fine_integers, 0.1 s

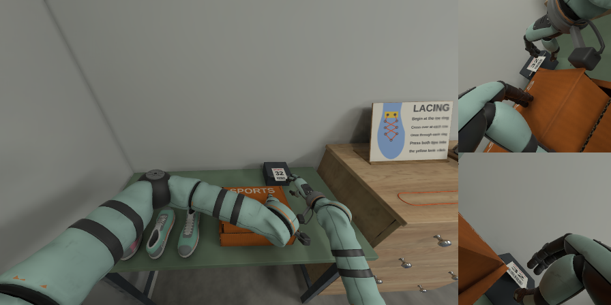R 606 -176 912, 61 23 -75, 71 27 66, 30, tips 13 18 104, 17 60 105, 3 61 105. L 455 -80 922, 15 3 -99, -98 12 -15, 81, tips 13 9 104, 17 -91 103, 3 -92 104. Base. Camera 140 11 1403, 81 12 -58, 13 -99 -1
60601,-17624,91243,14894,21538,8095,3013,1284,1769,10420,1741,5997,10510,335,6087,10504,45500,-8013,92191,-19955,22425,-1187,8060,1324,893,10368,1721,-9144,10328,313,-9243,10435,0,0,0

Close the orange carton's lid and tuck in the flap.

64075,-16563,90494,16909,21331,8864,3011,1268,1711,10406,1739,6013,10513,334,6071,10498,45243,-8165,91651,-20911,23523,130,8060,1304,740,10431,1822,-8580,10569,424,-8728,10548,-1,18,1
